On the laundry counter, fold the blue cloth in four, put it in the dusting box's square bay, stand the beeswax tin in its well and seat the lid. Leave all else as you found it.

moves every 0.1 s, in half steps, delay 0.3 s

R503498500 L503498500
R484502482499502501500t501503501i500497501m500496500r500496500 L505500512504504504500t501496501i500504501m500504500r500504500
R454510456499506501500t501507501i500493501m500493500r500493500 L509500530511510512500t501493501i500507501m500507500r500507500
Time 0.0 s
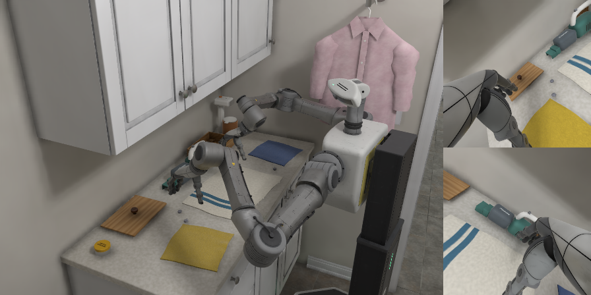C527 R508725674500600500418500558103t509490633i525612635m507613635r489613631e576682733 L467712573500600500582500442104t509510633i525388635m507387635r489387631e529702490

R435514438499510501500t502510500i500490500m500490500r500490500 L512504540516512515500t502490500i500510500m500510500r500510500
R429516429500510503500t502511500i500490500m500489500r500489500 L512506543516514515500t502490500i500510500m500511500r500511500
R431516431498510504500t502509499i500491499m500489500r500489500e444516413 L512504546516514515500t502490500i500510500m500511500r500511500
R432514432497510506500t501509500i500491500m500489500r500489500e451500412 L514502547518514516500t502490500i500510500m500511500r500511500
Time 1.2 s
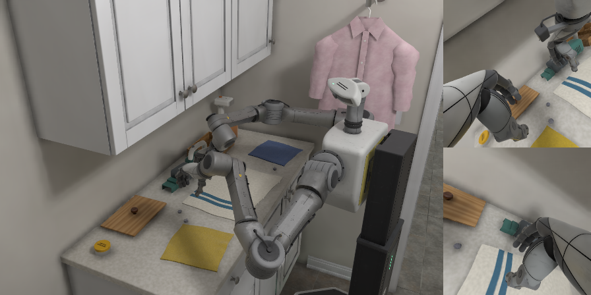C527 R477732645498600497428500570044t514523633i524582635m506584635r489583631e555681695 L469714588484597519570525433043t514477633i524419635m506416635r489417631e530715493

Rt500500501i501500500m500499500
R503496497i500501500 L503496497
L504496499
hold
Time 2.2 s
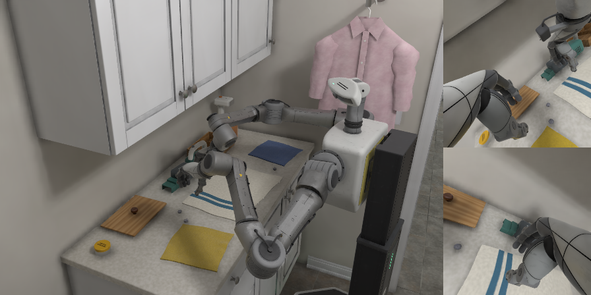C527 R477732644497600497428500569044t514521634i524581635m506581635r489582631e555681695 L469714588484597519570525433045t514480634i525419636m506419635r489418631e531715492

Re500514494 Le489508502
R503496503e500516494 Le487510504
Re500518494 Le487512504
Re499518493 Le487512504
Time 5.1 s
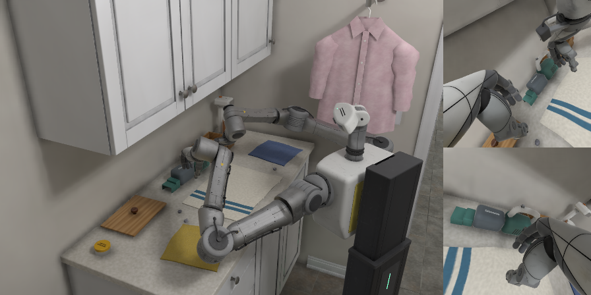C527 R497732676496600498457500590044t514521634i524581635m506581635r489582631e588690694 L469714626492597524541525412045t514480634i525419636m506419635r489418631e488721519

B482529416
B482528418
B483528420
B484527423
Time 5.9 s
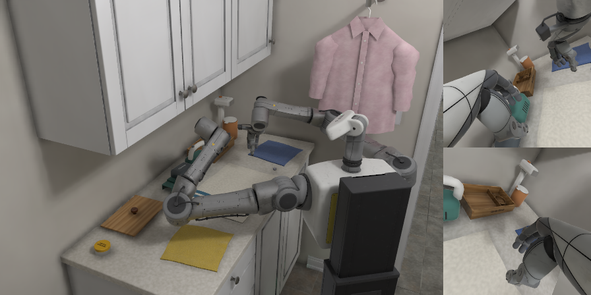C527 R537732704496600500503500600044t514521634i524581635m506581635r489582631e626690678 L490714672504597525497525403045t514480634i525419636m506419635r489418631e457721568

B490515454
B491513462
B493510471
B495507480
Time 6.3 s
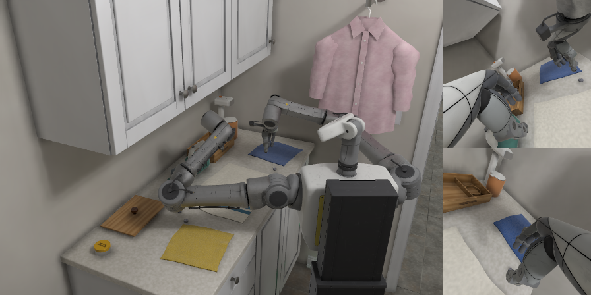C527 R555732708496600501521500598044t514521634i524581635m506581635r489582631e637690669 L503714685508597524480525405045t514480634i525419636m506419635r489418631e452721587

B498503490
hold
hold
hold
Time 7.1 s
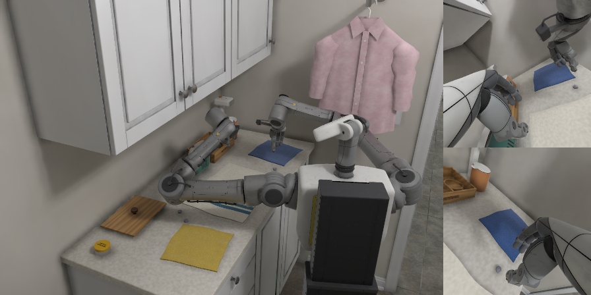C527 R560732709496600501526500597044t514521634i524581635m506581635r489582631e641690664 L507714689509597523475525406045t514480634i525419636m506419635r489418631e451721595

R565528576502520509500 L556496590504502499500
R565520579503520506500 L554508591510506496500e514432544
R558510577504518504500 L546528583517510489500e513508553
R555508577504518504500 L542542578522514485500e511580563
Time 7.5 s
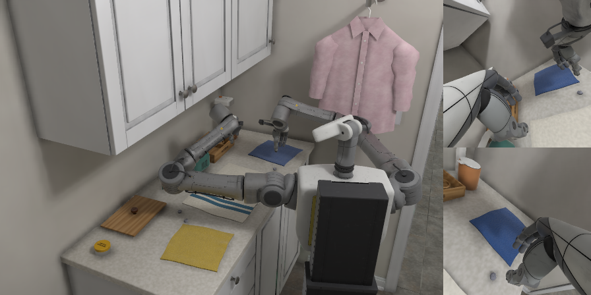C527 R570738722493600503537500593044t514521634i524581635m506581635r489582631e646693666 L516714705509597524474525407044t514480634i525419636m506419635r489418631e452704602

R549526571504516504500 L543554577523518484500
R544548563503514503500 L546556580525518485500
R535562547503510503500 L548556578525518485500
R524564535 L548554578520518487500
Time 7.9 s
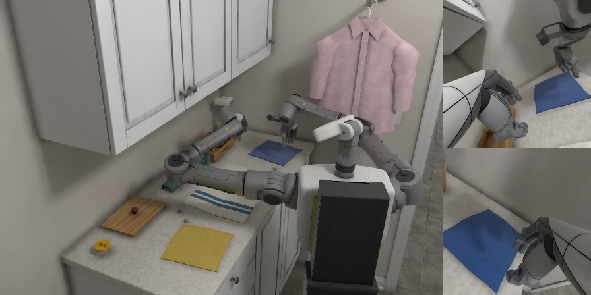C527 R580742739490599505548500588044t514521634i524581635m506581635r489582631e648696667 L524723722521591535467540415044t514480634i525419636m506419635r489418631e455713614

R516560529503502500500 L542546575503516497500
R510552523 L539540572487514509500
R507532513 L539532572478516515500
L541532571472516517500
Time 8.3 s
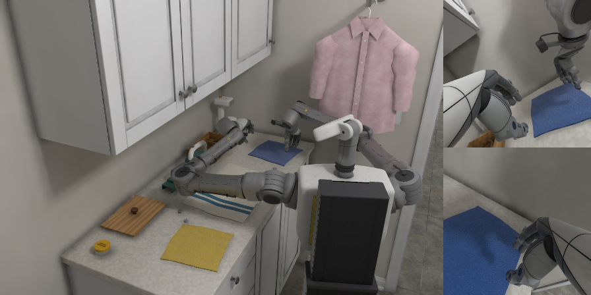C527 R585756747490599506551500586044t514521634i524581635m506581635r489582631e647703667 L533734740529588537459547422044t514480634i525419636m506419635r489418631e463729628

R502498496 L541530571471516519500
L541530571471516519500
L539530572472516517500
L541532571474514519500
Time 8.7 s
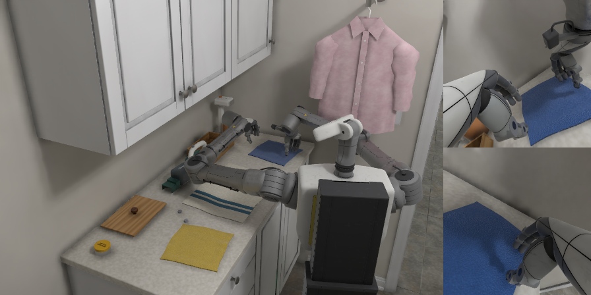C527 R585759749490599506551500586044t514521634i524581635m506581635r489582631e646705667 L540741753523596517446527420044t514480634i525419636m506419635r489418631e477725649

L541536560479512516500
L539542546484508512500
L534550528493504507500
L530552518
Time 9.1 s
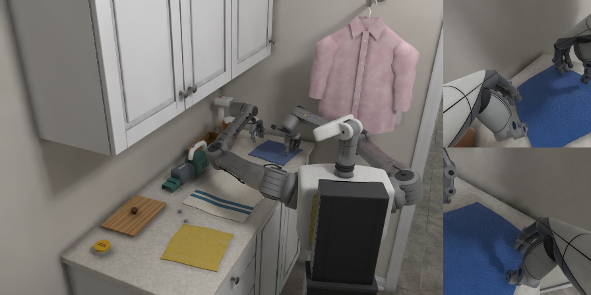C527 R585759749490599506551500586044t514521634i524581635m506581635r489582631e646705667 L547749767513599496436505423044t514480634i525419636m506419635r489418631e500719668

L518534508503500503500
L508512500
hold
hold
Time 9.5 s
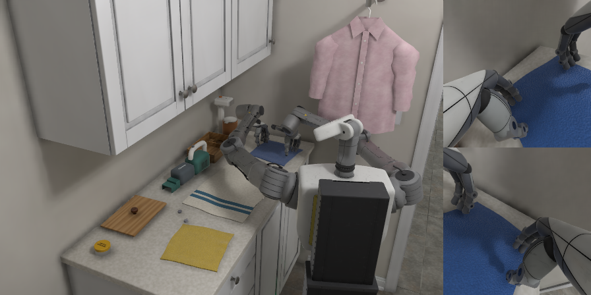C527 R585759749490599506551500586044t514521634i524581635m506581635r489582631e645705667 L552759772509599492434500425044t514480634i525419636m506419635r489418631e512721673

hold
hold
R503498497 L504496496
R506498497
L504496496
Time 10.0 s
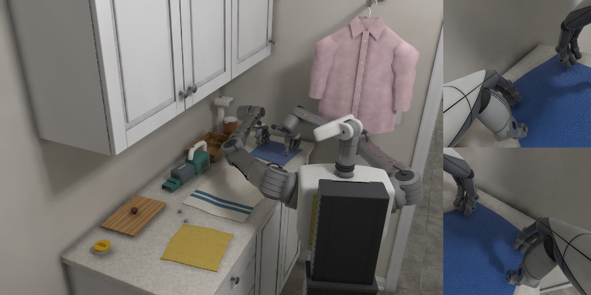C527 R585759749490599506551500586044t514521634i524581635m506581635r489582631e646705667 L553759772509599492434500425044t514480634i525419636m506419635r489418631e511721673

hold
hold
L502496496
R503504497 L503504497
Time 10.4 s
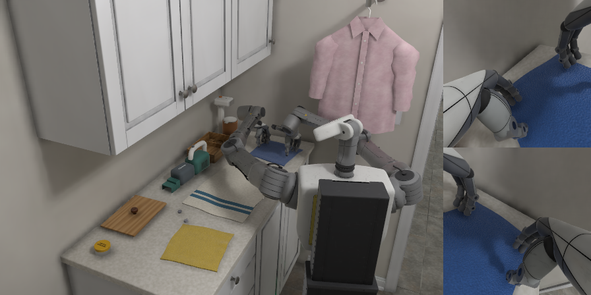C527 R586759749490599506551500586044t514521634i524581635m506581635r489582631e646705667 L553759772509599492434500425044t514480634i525419636m506419635r489418631e512721673

R504520499 L504520499
R506526500 L506528500
R503518500 L504518499
R500506497 L504506496
L503502494
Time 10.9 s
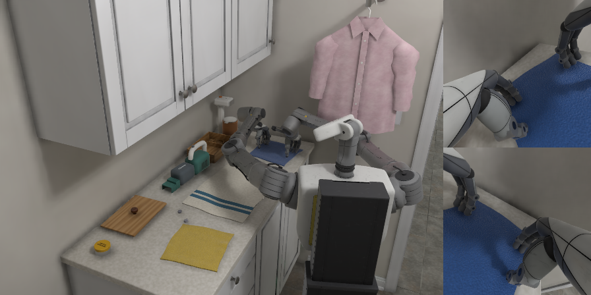C527 R586763749490599506551500586044t514521634i524581635m506581635r489582631e646707667 L553762773509599492434500425044t514480634i525419636m506419635r489418631e513723674

Rm500502500
Rt500499499m500501501
hold
Rm500502501 L502502496
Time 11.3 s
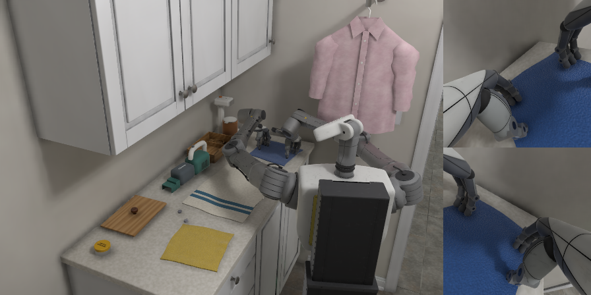C527 R586763749490599507552499586044t514520633i524581635m506581635r489581631e645707667 L554763773509599493434501425044t514480634i525419636m506419635r489419631e513723674

Rm500502501
Rt500502501i500497500m500498501r500497500 Lt500498500i500504499m500502500r500503500
Rt500503501i500496500m500496501r500495500 Lt501496500i500506499m500504500r500505500
Rt501504500i500496500r500495500 Lr500505500
Rt501505500i500496500m500495500r500495500 L502504496t501496500i500504500m500504500r500505500
Rt501505500i500496500m500495500r500495500 Lt501496500i500503500m500504500r500505500
Ri500496500m500495500r500495500 Li500503500r500505500
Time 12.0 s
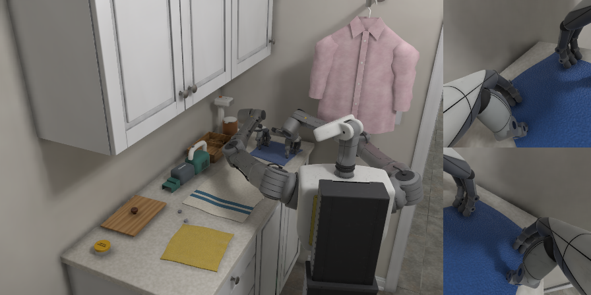C527 R586763749490599507551499586038t514523634i524578635m506577635r489577631e645707667 L554763773509599493434501425037t514477634i525425635m506423635r489423631e513723674

Rt501504500i500496500m500496500r500495500 Lt501496500i500504500m500504500r500505500
Rt501505500i500496500m500496500r500495500 Lm500503501r500505500
R502504496i500496500m500496501r500495500 Lt501496500i500503500m500503501r500505500
Rt501505500i500496500r500495500 Lt501496500i500504500m500503500r500505500
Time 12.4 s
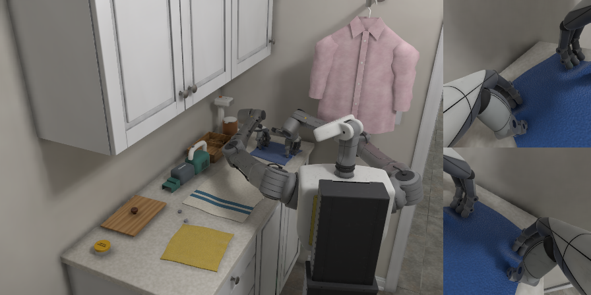C527 R586763749490599507551499586030t515526634i524573635m506572635r489572631e645707667 L554763773509599493434501425031t514475634i525428635m506427634r489428631e513723674

Rt501505500i500495500m500496501r500495500 Lt501496500m500504500r500506500
Rt501505500i500495500m500496500r500495500 Lt501496500i500504500m500504500r500506500
Rt501505500i500495500m500496500r500495500 Lt501496500i500504500m500503501r500506500
Rt501505500i500495500m500496501r500495500 Lt501496500i500504500m500503501r500506500
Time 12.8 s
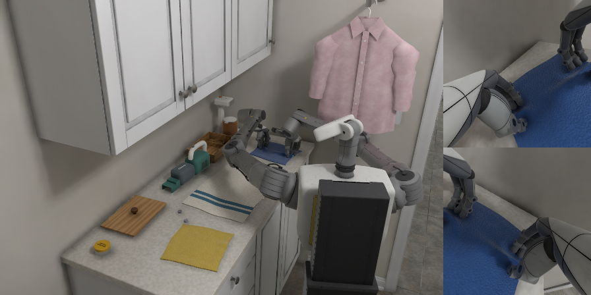C527 R586763749490599507551499586019t515532634i524568635m506566635r489565631e645707667 L554763773509599493434501425022t515471634i525433635m506432635r489435632e513723674

R501502499t501505500i500495500m500497501r500494500 Lt501495500i500504500m500504500r500506499
Rt501505500i500495500m500496501r500494500 Li500504500m500504500r500507499
R500504497t501505500i500495500m500496500r500494500 Lt501495500i500504500m500504500r500506499
Rt501506500i500494500m500496501r500494500 Lt501495500i500504500m500503501r500505500
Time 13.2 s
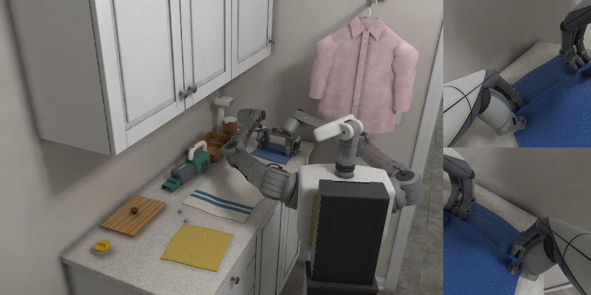C527 R586763749490599507551499586008t516537635i525562636m506561635r489559632e645707667 L554763773509599493434501425013t516466634i525437635m506437635r489441632e513723674

Rt501507499i500494499m500495500 Lt501495500i500504500m500504501r500504500
Ri500493499m500495500 Lt501494500i500504500m500504500
R502504496t501510497i499494498m500498499 Lt501493500i500505500m500505500
Rt503525491i497487495m499494497 L500504497t501497500i500506500m500506500
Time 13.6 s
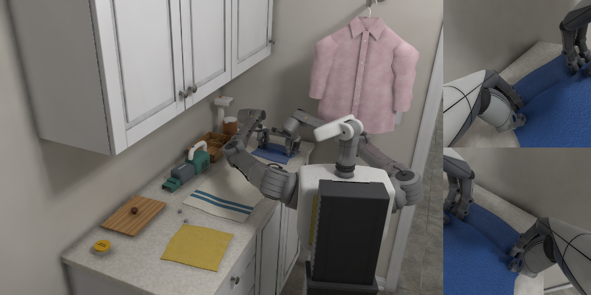C527 R586763749490599507551499586004t516538636i525558636m507558636r489553632e645707667 L554763773509599493434501425007t516464635i525441635m506440635r489447632e513723674

Rt505539483i495480491m499490495 Li500507499m500501500
Rt506543479i494477489m499488494 Lt502482494i498509496m500505497
Rt506542479 Lt504466487i496515493m499509495
Rt506542479 L502504496t506455478i494521489m499513493
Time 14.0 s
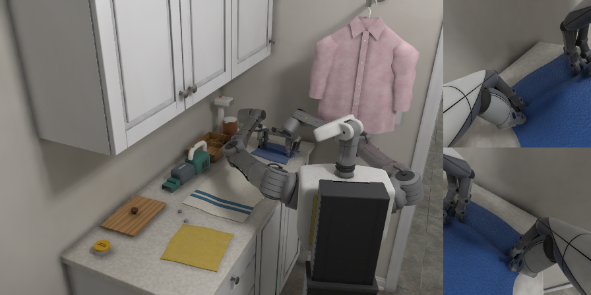C527 R586763749490599507551499586001t517539635i525556636m506557635r489552632e645707667 L554763773509599493434501425005t516465636i526445636m507442636r489448631e513723674

R501504499t506542479i494478489 Lt506457479i494521490
Rt506542479 Lt506458479
Rt506542479 Lt506458479
Rt506542479 Lt506458479m498512494
Rt506542479 L501504499t506458479
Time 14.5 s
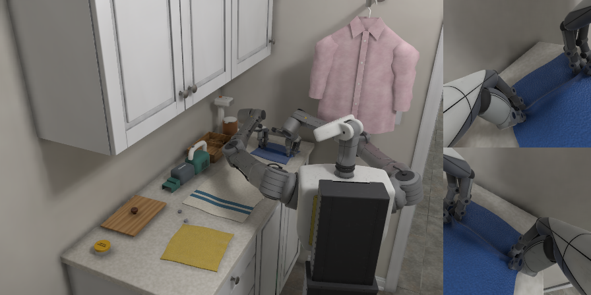C527 R586763749490599507551500586001t517540635i525556636m507557635r489552632e645707667 L554763773509599493434501425000t517461635i525445636m507443635r489448631e513723674

Rt506542479 Lt506458479
Rt506542479 Lt506458479
R501492499501502499500t506542479 L501492499501500499500t506458479
R504466502503502494500t506542479 L503466500503500494500t506458479i494523489
R507440502506500492500t506542479 L504442504506500492500t506459479
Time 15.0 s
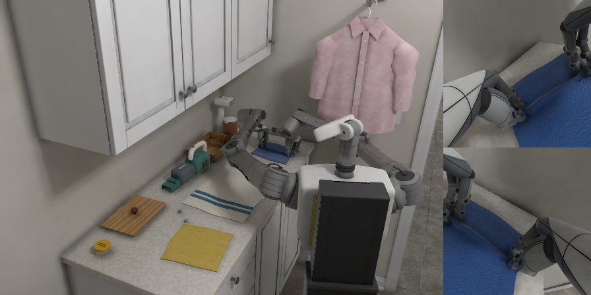C527 R586763749490599507551500586001t517540635i525556636m507557635r489552632e645707667 L554763773509599493434501425000t517460635i525445636m506443635r489448631e513723674

R508428500507500490500t506542479 L506426503509500489500t506459479
R511426503509500489500t506541479 L510424505509500489500t506459479
R515426511510500488500t506541479 L512426510509500489500t506459479
R516432515510500488500t506541479 L514432515510500488500t506459479
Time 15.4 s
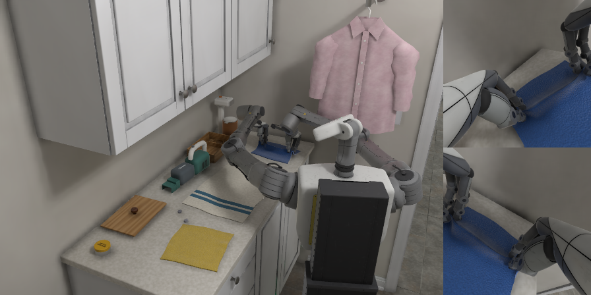C527 R587753751495599510552494585001t517540635i525556636m507558636r489552632e644701667 L554753774515599496434507425000t517460635i526445636m506444635r489448631e512720674

R514440512512500489500t506541479 L512438513513500488500t506459479
R506462500512498492500t506541479m499487493 L503462503512500492500t506459479
R495500483511500498500t506541479 L491500484507500496500t506459479
R486532470508500500500t506541479 L483532470507500499500t506459479
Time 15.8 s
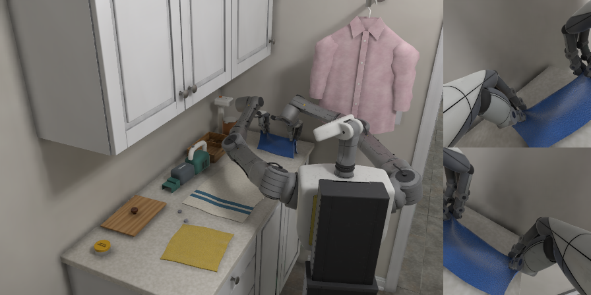C527 R590739754503598518551483585001t517540635i525556636m507558636r489552632e642693665 L557739778523597504435518426000t517460635i526445636m506443635r489448631e513715675

R477544464507500502500t506541479i495477489 L475544464t506459479e446542468
R475542461506500500500t506541479 L473544462506500497500t506459479
R475542458506500500500t506541479e494534503 L473542459504500496500t506459479
R475540458504500499500t506541479 L472542458504500496500t506459479
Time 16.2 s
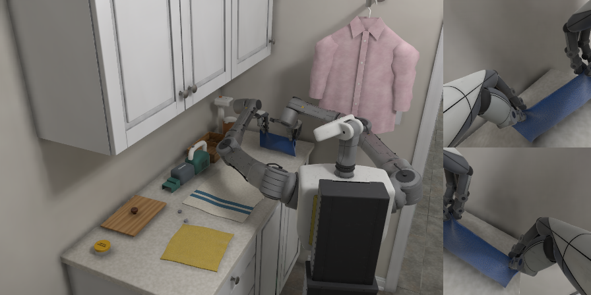C527 R587743750504597525550476583001t517540635i525556636m508558636r489552632e645694666 L554743774524597509436523427000t517460635i526444636m506443635r489448631e503722669

R475540461504500499500t506541479 L473540459504500496500t506459479
R475538461506500497500t506541479 L473538459504500496500t506459479
R476534462506500497500t506541479 L475536461504502496500t506459479
R476532462507500496500t506541479 L475534464506502495500t506459479
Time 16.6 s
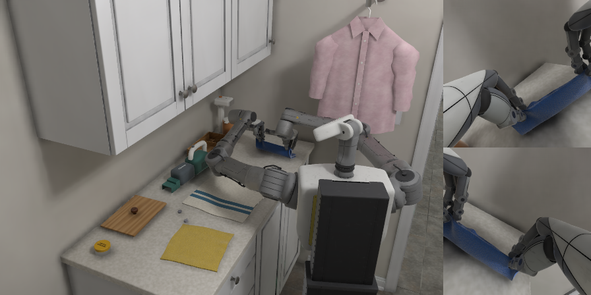C527 R581752742504596529550473582001t517540635i525556636m509558636r489552632e644699666 L548752766527595513437528428000t517460635i526444636m506443635r489448631e492730661

R476534462507500496500t506541479e469510493 L475536464505500493500t506459479m500512494
R483528470506500497500t506541479e472500493 L477528469503500494500t506459479
R491512484t506542479 L489514483t506459479
Rt506542479 Lt506459479
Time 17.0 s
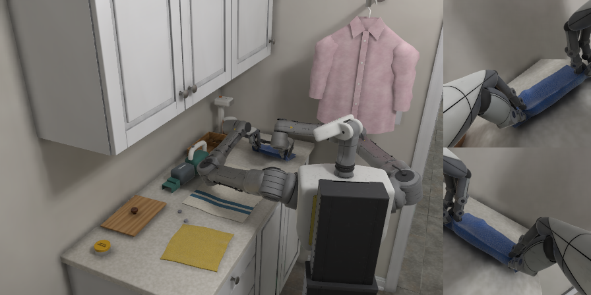C527 R576760734507594534549467581001t517540635i525556636m509558636r489552632e640702665 L543759758530594517438533429000t517460635i526444636m506443635r489448631e483737651

Rt506542479 L504498499500500500500t506459479
Rt506542479 Lt506459479
R502498496t506542479 Lt506459479
Rt506542479 Lt506459479
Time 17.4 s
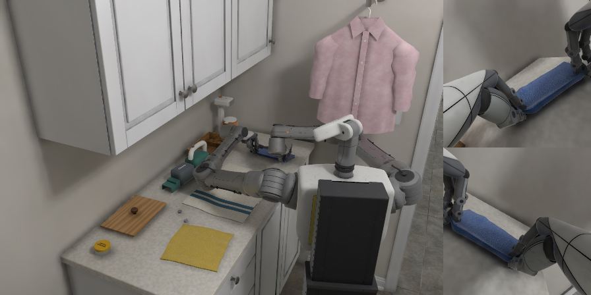C527 R574762733507593535549466580001t517540635i525556636m509558636r489552632e638701665 L541761757532593518438534429000t517459635i526444636m507443635r489448631e482738649

Rt506542479 Lt506459479
Rt506541479 Lt505460479i493523489
Rt503529486i497486493m498495496r499507501 Lt503471487i496513494m499504497r499493501
Rt499501497i500509500m499512500r499518501 Lt499500497i499491500m500487500r499478502
Rt496479499i500526500m499523500r500529501 Lt496521499i501472501m500477501r500468500
Rt496473499i501532500m498520500r500528500 Lt496527499i501471499m500474500r500474500
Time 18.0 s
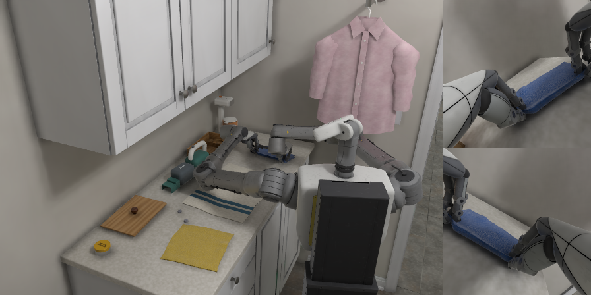C527 R574762733507593535549466580001t517540635i524556636m508559636r489553632e638701665 L541761757532593518438534429000t517459635i526444636m507443635r489447631e481738649

Rt496474500i500523498m499517499r501516498 Lt496526500i498478498m500481499r501487499
Rt498489500i500508499m499509500r500508498 Lt498511500i498492498m500491499r500495499
Rt499493500m500505500r500502499 Lt499505500m500498500
Rt499494500
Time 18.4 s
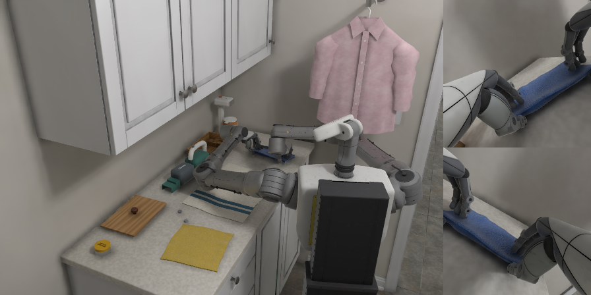C527 R574761733507593535549466580046t514521634i525586636m506581635r488584632e638701665 L541761757532593518438534429048t514480634i526416636m506416635r489416632e481738649

Rt499493500i500499500 Lt499504500r500499500
hold
Rt499493501
R500498497t499493501 L500498497t499504501
R500482494499500501500t499493501 L499480496497500503500
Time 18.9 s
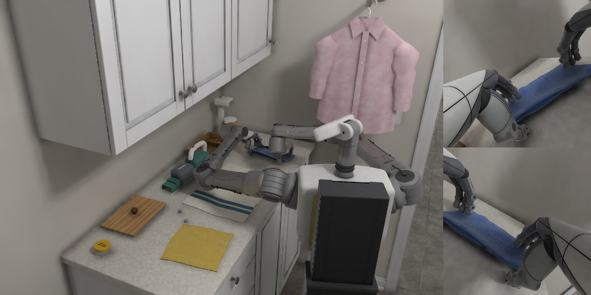C527 R574761733507593535549466580052t513518633i525586635m506586635r489586631e638701665 L541761757532593518438534429053t513483633i525414635m506414635r489414631e482738649

R500462492494500503500t499493500 L499458496494500505500
R505448482493498504500t500501500 L504448496493496507500t500499500
R510446469493498504500t501504500 L512452495494490505500
R519456444493496501500 L516464496496480504500
R526470422493494498500 L516476499497470503500t500498500
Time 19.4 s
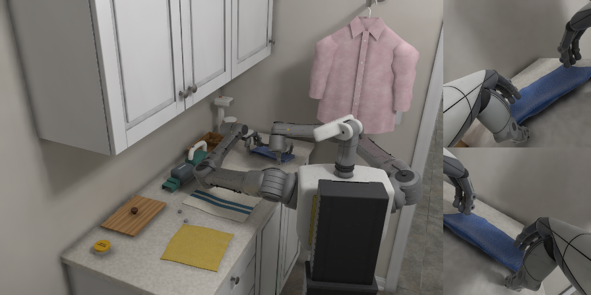C527 R574755731505595532549470582058t512511634i525586635m506586635r489586631e640697665 L541755756529595514438530427057t512487634i525414635m506414635r489414631e481734651

R531476409494494497500e540456499 L518482499497464500500
R531478406496494496500t500501500e534452496 L521484499499464499500
R531478406495494494500e529450493 L524486500500464500500
R532478408495494494500e518432484 L525488501499464501500
